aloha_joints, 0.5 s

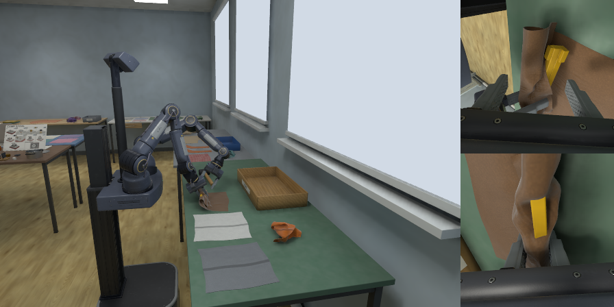R joints -52 63 -45 130 -34 -30 -29, 422 -85 32, 46 16 -87, -88 0 -47, 26. L joints 0 67 22 73 -12 76 -56, 443 1 78, -55 -30 -78, 81 1 -58, 80. Torso joints 594. Base. Camera 312 -1622 688, 17 95 -25, 99 -17 0
[0.002, 1.167, 0.388, 1.274, -0.202, 1.319, -0.980, 0.73, -0.901, 1.106, -0.777, 2.263, -0.593, -0.517, -0.512, 0.24, 0.594, 0.000, 0.000, 0.000]

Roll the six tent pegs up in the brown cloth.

[0.004, 1.026, 0.381, 1.496, -0.272, 1.072, -0.975, 0.73, -0.361, 0.827, -0.201, 2.103, -1.044, 0.101, -0.359, 0.20, 0.594, 0.000, 0.000, 0.000]
